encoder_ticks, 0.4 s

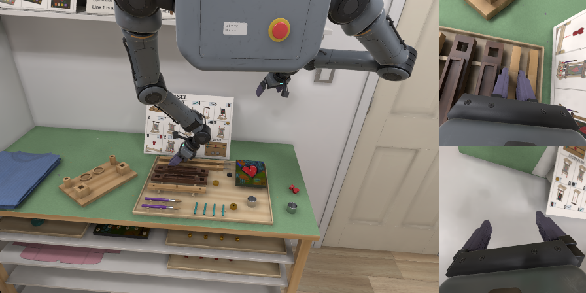R joints 18 58 -47 120 -29 -51 77, 480 -231 1134, 64 11 -76, -28 96 -9, 94. L joints 27 7 -76 43 -33 -77 -5, 373 203 828, 11 63 -77, 99 -17 0, 21. Torso joints 786. Base. Camera -728 149 1593, 84 -12 -52, -11 -99 5
2255,2705,1513,3418,1723,1465,2923,94,2359,2124,1182,2537,1677,1167,1994,21,786,0,0,2048

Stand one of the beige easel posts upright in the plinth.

2255,2705,1513,3418,1723,1465,2923,94,2361,2119,1176,2524,1684,1176,1990,0,786,0,0,2048
